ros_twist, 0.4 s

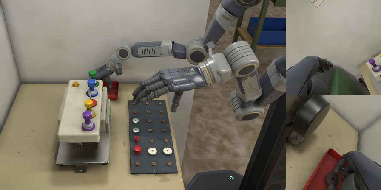R 609 -340 774, 0 -1 -100, 100 -8 0, 14, tips 17 26 107, 18 67 108, 7 45 62, -10 42 56, -22 42 51. L 467 191 1138, 47 0 -88, -88 -1 -47, 96, tips 15 12 123, 21 -106 124, 4 -106 125, -13 -107 122, -28 -104 102. Base. Camera 610 818 1661, -13 -78 -62, -99 14 4

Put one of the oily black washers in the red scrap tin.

right_twist: {linear: {x: 0.001, y: 0.001, z: -0.018}, angular: {x: 0.00, y: 0.00, z: 0.00}}
right_gripper: {position: 0.012}
right_thumb: {thumb_x: -0.004, thumb_y: -0.011, thumb_z: 0.005}
right_index: {index_x: -0.002, index_y: 0.011, index_z: 0.005}
right_middle: {middle_x: 0.000, middle_y: 0.000, middle_z: 0.000}
right_ring: {ring_x: 0.000, ring_y: 0.000, ring_z: 0.000}
right_little: {little_x: 0.000, little_y: 0.000, little_z: 0.000}
left_twist: {linear: {x: 0.000, y: 0.000, z: 0.000}, angular: {x: 0.00, y: 0.00, z: 0.00}}
left_gripper: {position: 0.096}
left_thumb: {thumb_x: 0.000, thumb_y: 0.000, thumb_z: 0.000}
left_index: {index_x: 0.000, index_y: 0.000, index_z: 0.000}
left_middle: {middle_x: 0.000, middle_y: 0.000, middle_z: 0.000}
left_ring: {ring_x: 0.000, ring_y: 0.000, ring_z: 0.000}
left_little: {little_x: 0.000, little_y: 0.000, little_z: 0.000}
cmd_vel: {linear: {x: 0.000, y: 0.000}, angular: {z: 0.000}}
